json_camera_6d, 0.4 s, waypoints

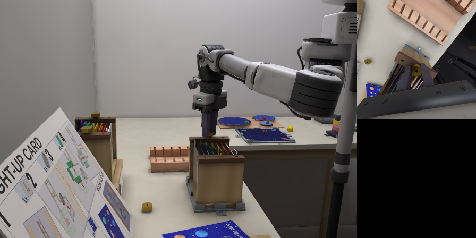R 92 38 1065, -1 97 24, 65 -17 74, 24. Base. Camera 454, 1 -97 -24
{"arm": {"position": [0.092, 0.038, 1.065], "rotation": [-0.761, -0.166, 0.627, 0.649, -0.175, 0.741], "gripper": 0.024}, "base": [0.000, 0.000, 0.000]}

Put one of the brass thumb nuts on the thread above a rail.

{"arm": {"position": [0.093, 0.040, 1.065], "rotation": [-0.769, -0.169, 0.616, 0.639, -0.177, 0.749], "gripper": 0.038}, "base": [0.000, 0.000, 0.000]}
